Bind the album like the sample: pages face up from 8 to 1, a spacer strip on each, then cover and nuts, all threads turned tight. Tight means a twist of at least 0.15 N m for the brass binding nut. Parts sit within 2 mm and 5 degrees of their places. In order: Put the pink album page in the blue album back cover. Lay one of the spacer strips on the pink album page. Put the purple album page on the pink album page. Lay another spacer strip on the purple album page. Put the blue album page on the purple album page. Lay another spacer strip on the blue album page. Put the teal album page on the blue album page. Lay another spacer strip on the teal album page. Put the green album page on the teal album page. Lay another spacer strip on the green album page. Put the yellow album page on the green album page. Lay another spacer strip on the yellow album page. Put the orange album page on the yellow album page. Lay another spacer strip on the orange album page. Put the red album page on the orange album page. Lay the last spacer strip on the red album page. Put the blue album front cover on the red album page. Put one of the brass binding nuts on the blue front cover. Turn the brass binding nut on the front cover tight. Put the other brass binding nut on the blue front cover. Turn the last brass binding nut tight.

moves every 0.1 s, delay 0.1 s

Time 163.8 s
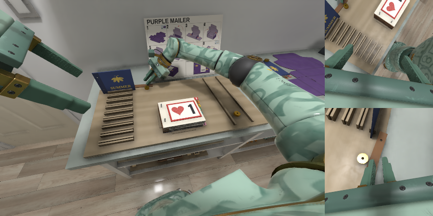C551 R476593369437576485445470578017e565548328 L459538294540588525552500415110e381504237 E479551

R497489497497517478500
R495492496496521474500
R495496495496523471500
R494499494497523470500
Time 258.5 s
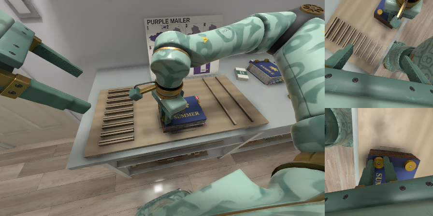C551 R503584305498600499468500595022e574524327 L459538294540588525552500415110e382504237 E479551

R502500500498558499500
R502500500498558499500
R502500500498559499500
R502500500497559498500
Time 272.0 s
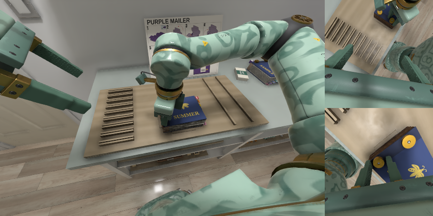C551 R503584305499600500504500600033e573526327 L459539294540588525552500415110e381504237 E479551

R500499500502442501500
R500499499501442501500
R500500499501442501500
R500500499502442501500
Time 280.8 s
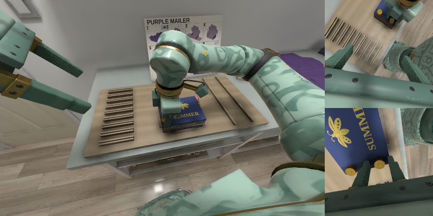C551 R503582305499600499513499401040e571543328 L459539294540588525552500415110e381504237 E479551

R518470505501488500500
R527472509501480500500
R535477512501471500500
R539482514501464500500
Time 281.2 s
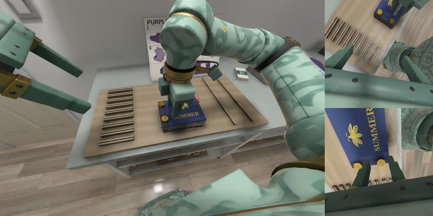C551 R512570308499600500533500406040e583534325 L459539294540588525552500415110e381504237 E479551

R541485515502461499500
R540485515502460499500
R539486514502461499500
R536487514501465499500
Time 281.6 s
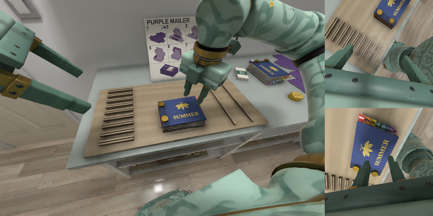C551 R528564314499600500578501438040e601528316 L459539294540588525552500415110e381504237 E479551

R528490511501474499500
R518494507501482499500
R509497503
R503499501500497500500
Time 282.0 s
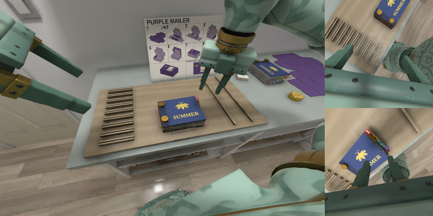C551 R538561318500600500595501468040e608527310 L459539294540588525552500415110e381504237 E479551

R501500500500500500500
hold
R500499499
hold
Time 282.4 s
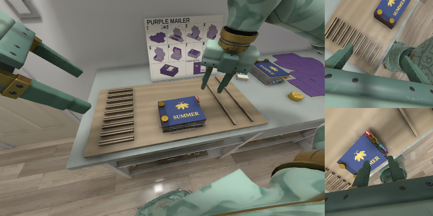C551 R539561319500600500595501469040e608527310 L459539294540588525552500415110e381504237 E479551

hold
hold
hold
hold
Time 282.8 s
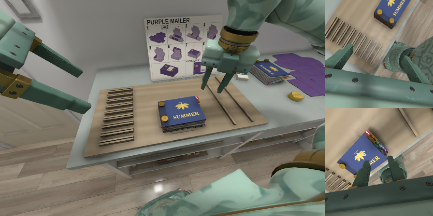C551 R539560318500600500595500469040e608527310 L459539294540588525552500415110e381504237 E479551

hold
hold
hold
hold
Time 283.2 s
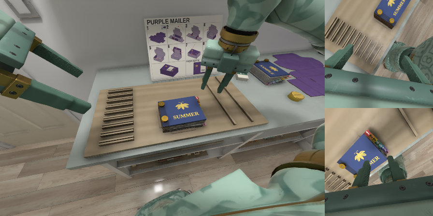C551 R539560318500600500595500469040e608527310 L459539294540588525552500415110e381504237 E479551

done
